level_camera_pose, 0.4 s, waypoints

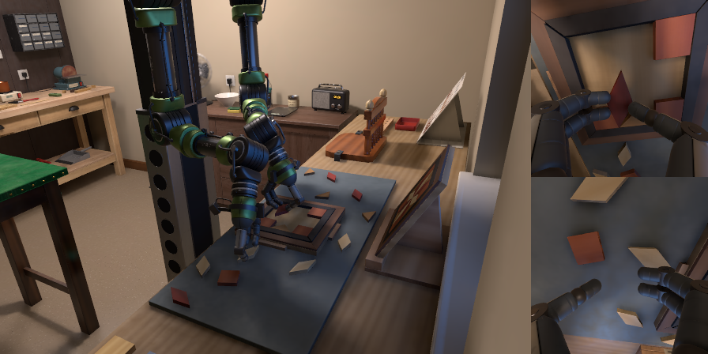R -67 524 762, 0 100 0, 18 -1 98, 45, tips 0 -31 130, 12 30 131, -12 30 131. L 27 520 968, 0 100 1, 75 1 -66, 21, tips 0 19 129, 12 -19 131, -12 -18 130. Base. Camera 581, -2 39 92, 100 5 0
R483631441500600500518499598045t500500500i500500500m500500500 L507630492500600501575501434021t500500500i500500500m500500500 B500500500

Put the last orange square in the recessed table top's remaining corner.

R473635431500600500510500600045t500501500 L505633485500600500564500423006t500495498i500504498m500505498
